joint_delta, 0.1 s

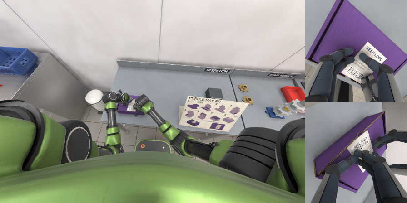R joints -46 8 91 0 -99 -17, 424 170 92, 29 57 -77, 34 69 64, 0, tips 0 -3 144, 12 3 146, -12 4 146. L joints 15 -9 110 42 -81 102, 467 245 96, 18 0 -98, 49 -87 9, 12, tips 0 16 145, 12 -15 146, -12 -10 145. Torso joints 717. Base. Camera 93 5 902, 44 3 -90, 7 -100 0

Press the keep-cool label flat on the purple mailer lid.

R501502495500502499501t500504498i500494498m500495498 L515464525506496485504t500500500i500500500m500491504 B500500500
